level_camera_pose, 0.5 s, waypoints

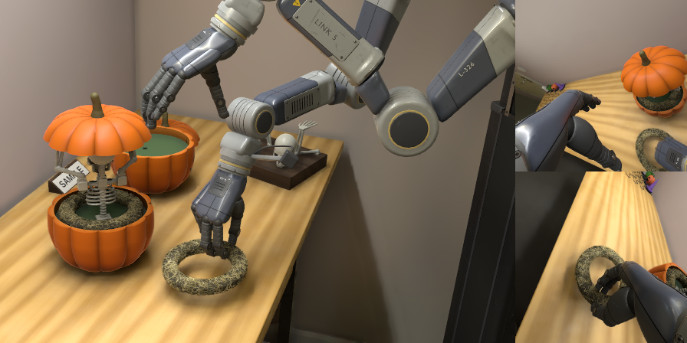R -18 683 1118, 10 99 14, -57 17 -81, 20, tips 15 30 124, 24 64 125, 7 64 125, -10 40 59, -21 39 54. L -86 397 1030, 0 100 0, 94 0 34, 96, tips 15 12 123, 21 -106 124, 4 -106 125, -13 -107 122, -28 -104 102. Base. Camera 737, 2 43 90, 100 -6 0
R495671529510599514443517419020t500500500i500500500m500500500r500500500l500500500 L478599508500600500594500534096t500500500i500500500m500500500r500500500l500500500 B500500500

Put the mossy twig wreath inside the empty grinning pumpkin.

R501649551510599514443517420005t501512497i499494498m500495498r499502497l500501498 L479599508500600500594500534096
